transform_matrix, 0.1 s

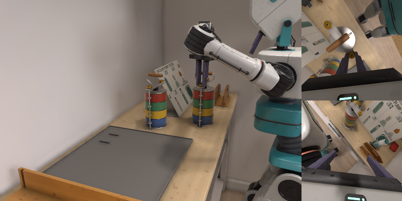R 198 -264 1198, 34 20 -92, 78 -61 15, 128. L 392 80 1089, 0 1 -100, -95 30 0, 25. Base. Camera -53 1204 1376, 53 -80 -30, -84 -55 -2
right matrix: 0.530 0.778 0.337 0.198 0.766 -0.610 0.203 -0.264 0.364 0.151 -0.919 1.198; gripper: 0.128
left matrix: -0.300 -0.954 0.001 0.392 -0.954 0.300 0.007 0.080 -0.007 0.001 -1.000 1.089; gripper: 0.025
base: 0.000 0.000 0.000

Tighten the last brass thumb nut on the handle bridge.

right matrix: 0.530 0.778 0.337 0.198 0.766 -0.610 0.203 -0.265 0.364 0.150 -0.919 1.198
left matrix: -0.688 -0.726 -0.004 0.391 -0.726 0.688 0.003 0.079 0.001 0.005 -1.000 1.087; gripper: 0.000
